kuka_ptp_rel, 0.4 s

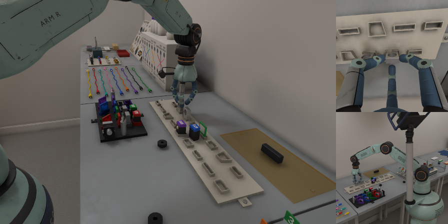R joints -31 49 65 -4 59 -22, 530 333 53, 0 0 -100, 57 82 0, 28, tips 0 -26 147, 23 14 147, -12 7 147. Torso joints 283. Base. Camera 185 -399 393, 32 84 -43, 94 -35 3

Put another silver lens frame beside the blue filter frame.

GRIP(22.7)
SET_middle({middle_x 5.6, middle_y -3.3, middle_z 0.0})
